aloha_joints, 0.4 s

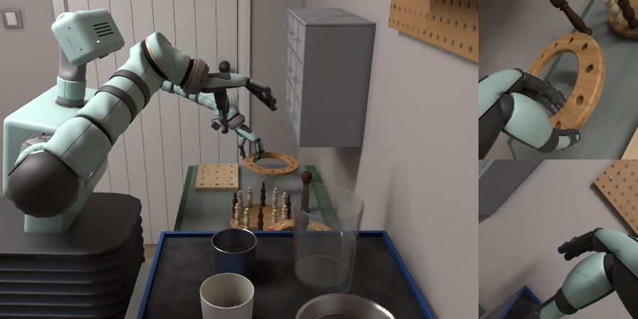R joints 91 92 -34 124 103 -87 77, 496 -235 444, 42 8 -90, 88 17 43, 81, tips 13 -10 103, 18 89 104, 3 90 105. L joints 44 93 -42 112 90 -48 32, 513 357 111, 1 0 -100, -94 34 -1, 25, tips 12 -20 104, 20 -57 105, 6 -59 105. Torso joints 180. Base. Camera 484 -1071 710, -1 92 -39, 100 1 0
[0.767, 1.625, -0.725, 1.960, 1.579, -0.843, 0.553, 0.32, 0.012, -0.020, 0.104, 0.020, -0.057, 0.105, 0.006, -0.059, 0.105, 1.592, 1.610, -0.586, 2.159, 1.802, -1.524, 1.336, 1.00, 0.013, -0.010, 0.103, 0.018, 0.089, 0.104, 0.003, 0.090, 0.105, 0.180, 0.000, 0.000, 0.000]

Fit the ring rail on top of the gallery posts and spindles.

[0.900, 1.543, -0.720, 2.198, 1.461, -1.074, 0.930, 0.13, 0.014, -0.041, 0.098, 0.019, -0.047, 0.102, 0.005, -0.048, 0.102, 1.591, 1.610, -0.585, 2.159, 1.801, -1.522, 1.335, 1.00, 0.013, -0.010, 0.103, 0.018, 0.089, 0.104, 0.003, 0.090, 0.105, 0.180, 0.000, 0.000, 0.000]
